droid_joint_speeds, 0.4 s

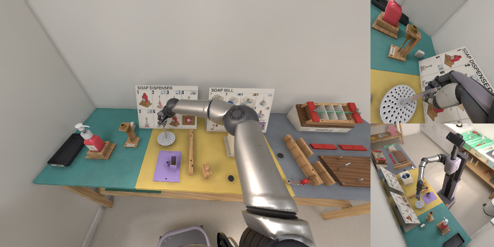R joints 106 17 55 67 -74 -33 17, 644 5 168, 0 0 -100, 86 51 0, 4, tips 13 31 105, 20 51 106, 5 45 106, -8 34 50. Torso joints 828. Base. Head -12 46. Camera 131 -17 682, 68 -14 -72, -20 -98 0

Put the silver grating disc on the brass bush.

[0.26, 0.33, 0.11, 0.24, 0.09, -0.24, -0.18, 1.00, 0.000, 0.006, -0.002, -0.002, -0.003, 0.000, 0.000, -0.002, -0.003, 0.000, 0.002, -0.005, 0.000, 0.000, 0.000, 0.000, 0.00, 0.00]
